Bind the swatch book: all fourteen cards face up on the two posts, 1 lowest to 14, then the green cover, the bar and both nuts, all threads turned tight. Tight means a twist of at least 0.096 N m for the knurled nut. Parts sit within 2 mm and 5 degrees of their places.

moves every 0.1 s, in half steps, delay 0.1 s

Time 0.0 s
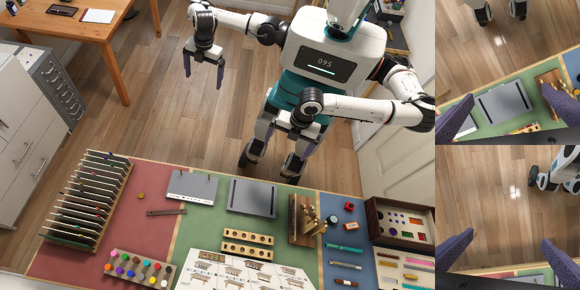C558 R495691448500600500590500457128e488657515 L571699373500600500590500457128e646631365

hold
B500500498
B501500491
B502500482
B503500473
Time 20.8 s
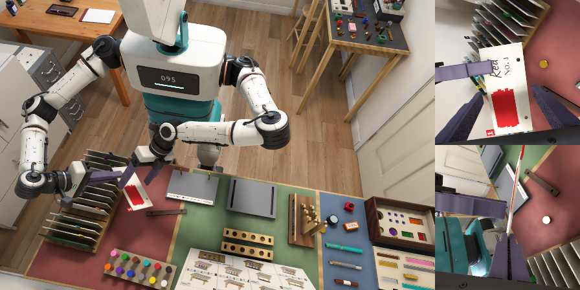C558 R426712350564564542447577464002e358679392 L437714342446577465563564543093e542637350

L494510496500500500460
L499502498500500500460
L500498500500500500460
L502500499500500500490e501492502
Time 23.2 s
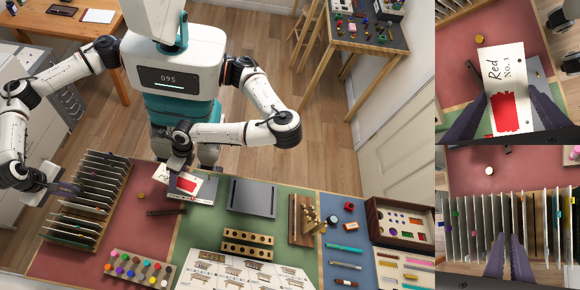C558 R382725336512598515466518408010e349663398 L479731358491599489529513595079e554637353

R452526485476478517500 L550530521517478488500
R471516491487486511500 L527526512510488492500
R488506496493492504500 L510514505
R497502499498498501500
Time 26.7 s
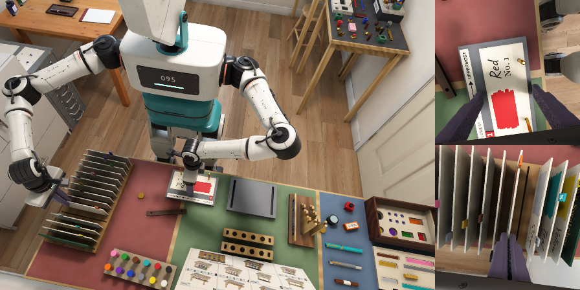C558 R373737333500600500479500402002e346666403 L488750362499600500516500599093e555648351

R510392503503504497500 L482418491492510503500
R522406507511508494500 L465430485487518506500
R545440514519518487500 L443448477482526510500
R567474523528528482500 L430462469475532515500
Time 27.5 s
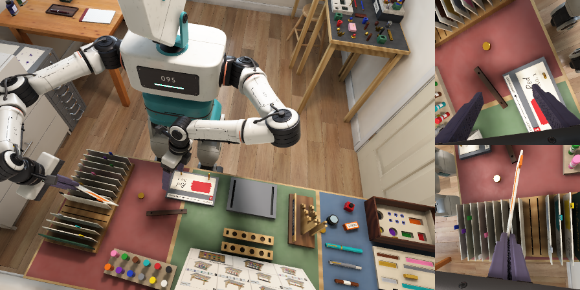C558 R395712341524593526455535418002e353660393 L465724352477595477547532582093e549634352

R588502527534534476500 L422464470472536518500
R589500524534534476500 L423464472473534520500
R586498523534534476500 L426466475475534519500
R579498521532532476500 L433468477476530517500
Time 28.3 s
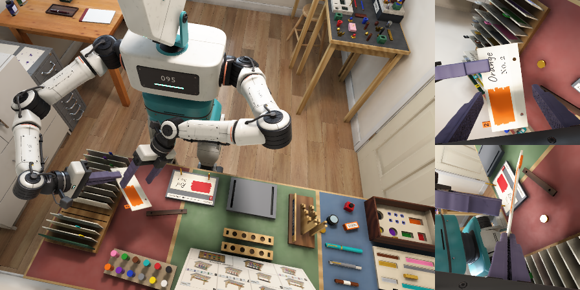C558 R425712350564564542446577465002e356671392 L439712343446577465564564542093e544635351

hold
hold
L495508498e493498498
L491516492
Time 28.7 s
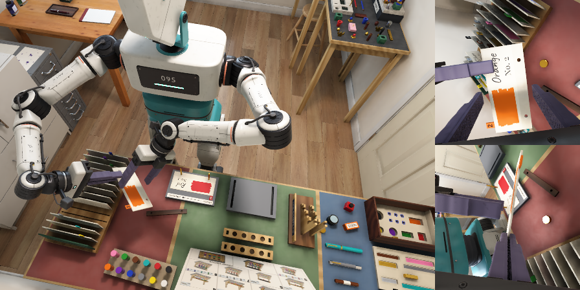C558 R426712350564564542446576465002e356671392 L439712342446576465564565542093e544635351

L489518491
L489518491501502502460
L494510494501502502460
L499502498500500500460
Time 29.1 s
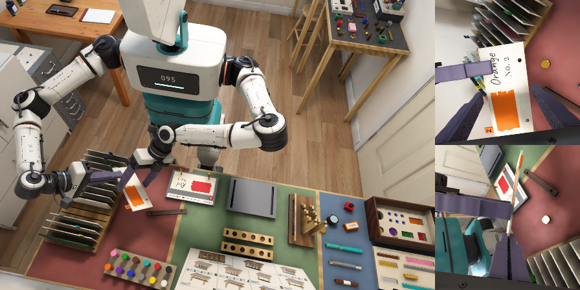C558 R426712350564564542446576465002e356671392 L436716340445576465564565542093e542638350

L500500500
L500500500500500500460
L500500500500500500490
R500500500500500500518 L500500500500500500490
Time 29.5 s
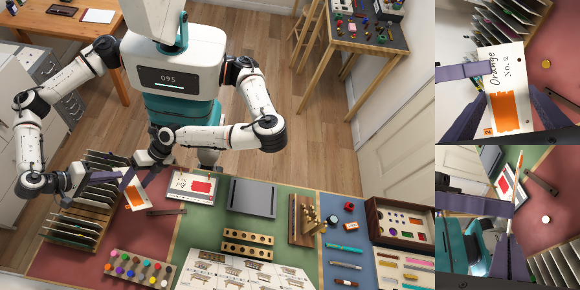C558 R426712350564565542446576465002e356671392 L436716340445576465564565542079e542638350

L500500500500500500490
hold
hold
R497498499
R482482489
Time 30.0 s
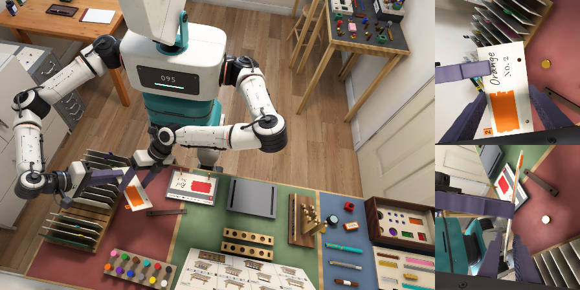C558 R425712350564565542446576465020e356671392 L436716340445576465564565542079e542638350

R464466476 L501500502
R450468466494494502500 L512504504503494497500
R440484461488488508500 L527510510509488495500
R432510456480480515500 L551518519518478490500
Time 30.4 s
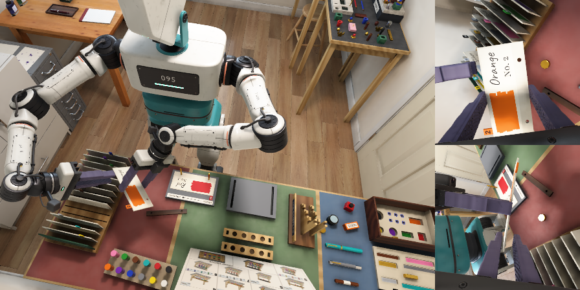C558 R417706344562567542446575461020e358666388 L438716341448578465563563545079e543638350

R428532451471472521490 L572528526524470483500
R423544448466466524500e525470474 L583532533527464480500e513486506
R418546446464464525500 L588534535529460479500e515486506
R417546442464466525500 L591534536531460479500
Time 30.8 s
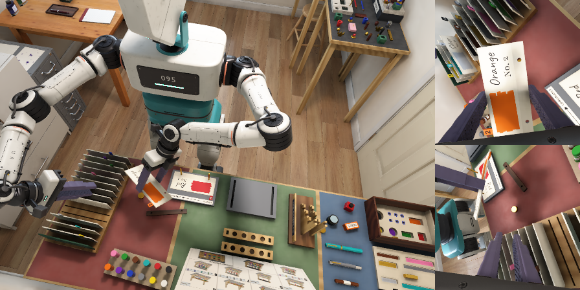C558 R400713333542583537448555435020e364660382 L454722347465589470556545570079e546636351

R419546441464466525500 L591534536531462479500
R418544439462464526500 L591534538531462479500
R418542439462466526500 L590532539531462479500
R420542441466468524500 L583532537527464480500e525508506
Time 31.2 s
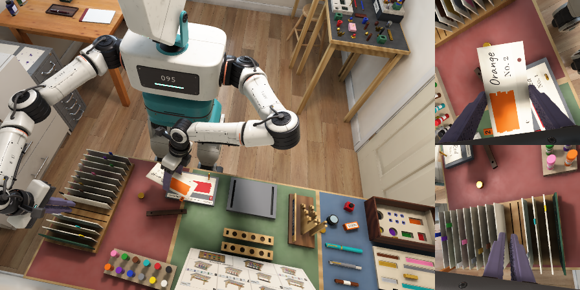C558 R382722320518596520461526412010e365659382 L474730356486598485536519591079e553638352

R428538444468470524500 L571532533523468481500
R448528459476476517500 L548528522517478488500
R466518474485484512500 L527524512510488492500
R483508487492494507500 L512514504
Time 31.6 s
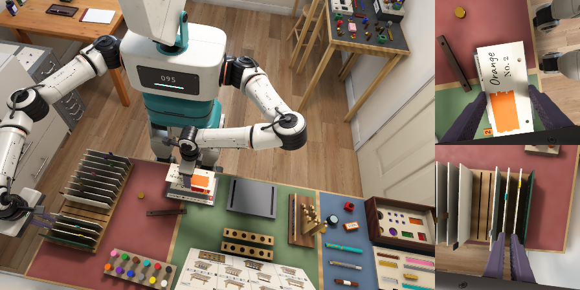C558 R369729310502600503478503402010e363660383 L487736362499600499517501598079e557640353

hold
L500500500500500500500
hold
R500502500 L500502500
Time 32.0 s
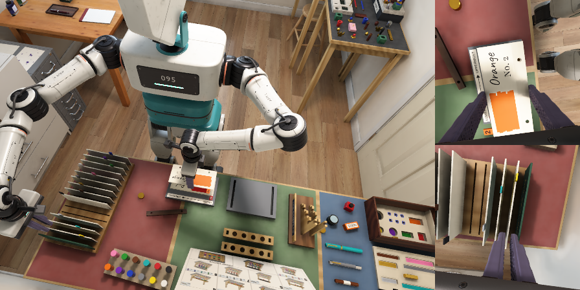C558 R368730309500600500479500402010e362660384 L488738362500600500516500599079e557641353

R500512500 L500506500
R500524500 L500510500
R502540499 L500514500
R502550499 L500516500
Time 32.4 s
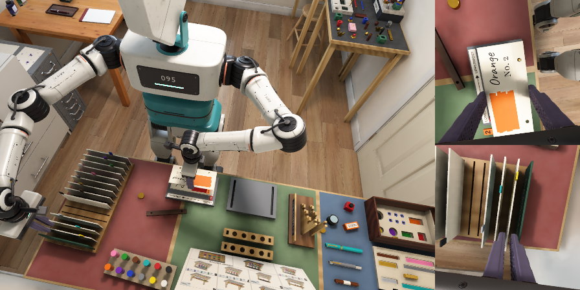C558 R368735309500600500479500402010e363662384 L488740362500600500516500599079e556642353

R502544499 L500516500
R500530500 L500512500
hold
R500504500
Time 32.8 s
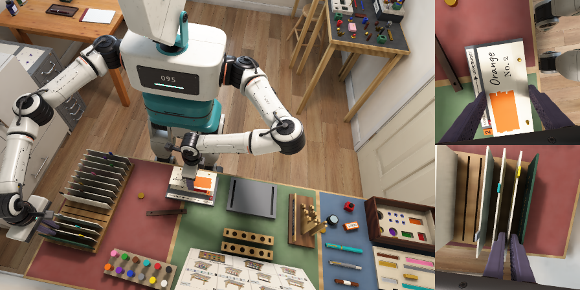C558 R368742309500600500479500402010e364666383 L488742362500600500516500599079e556644352

R500500500
hold
R500500500499500498490 L500502500
L500510500
R500500500500500500500 L498520501
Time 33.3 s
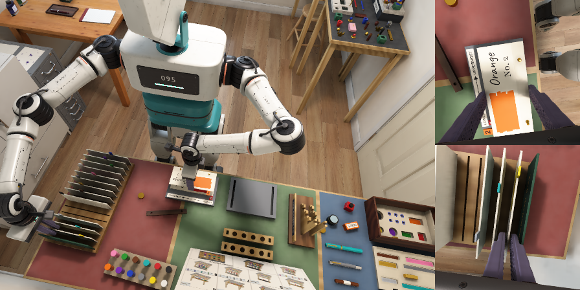C558 R368742309501600500479500402010e364666384 L488743362500600500516500599079e556644352

L498536501
L500546500
L500538500
L500526500501500502514
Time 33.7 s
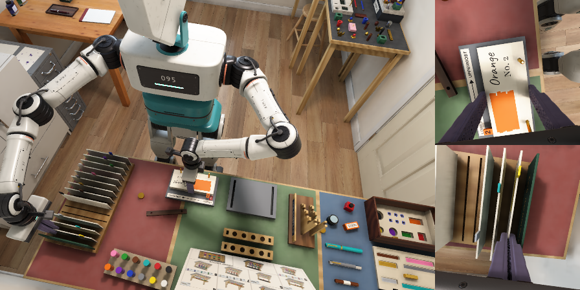C558 R368742309500600500479500402002e364666383 L488751362500600500516500599079e554649351

L500514500
hold
hold
hold
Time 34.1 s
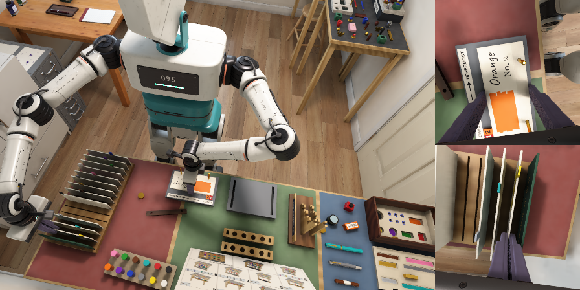C558 R368742309500600500479500402002e364666383 L488753362499600501516500599091e554651351

hold
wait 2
R498482501 L500484500e496482501
R498458501 L500464500e501470504
R500422500 L497438499498500501500
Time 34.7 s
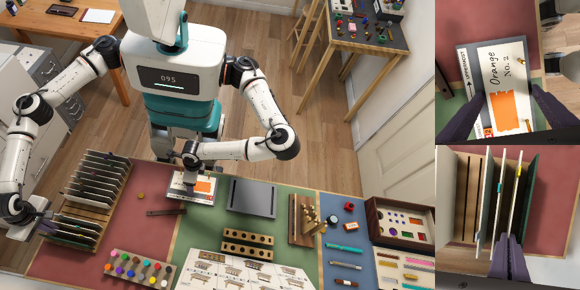C558 R368739309500600500479500402002e363664384 L488751362499600501516500599093e554647351

R503394501 L494418496496502501500
R511390509503504497500 L480420492492510503500
R524406519511508494500 L463434485487518506500
R548442536519518487500 L443452475481526513500
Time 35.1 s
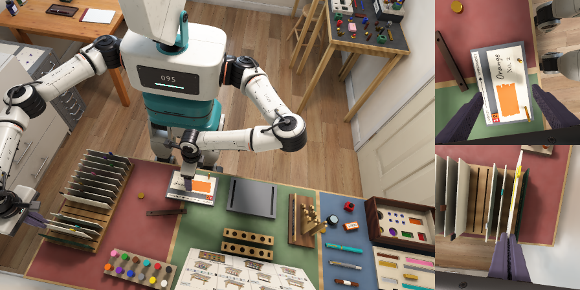C558 R369718310502600501477502403002e362654384 L485734361497600496521505598093e555638353

R574476555528526482500 L430462469476532517500
R589494567535532478500 L424466469474536517500e472482497
R596500569536534475500 L421466468472536518500e474482498
R598504570537534472500 L421466468472536518500e478490497
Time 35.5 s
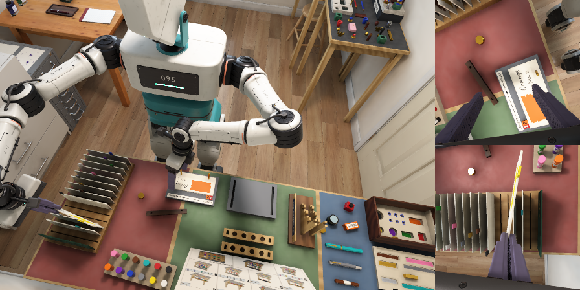C558 R386712323518596520460526412002e363656383 L470726354483596480543525587093e550634352

R598504570537536472500 L422466470472536518500e484494497
R598502570538536474500 L422464470473534520500e482500498
R597500568536536475500 L422464470473534520500e489502498
R596498564535536473500 L426466475474534517500
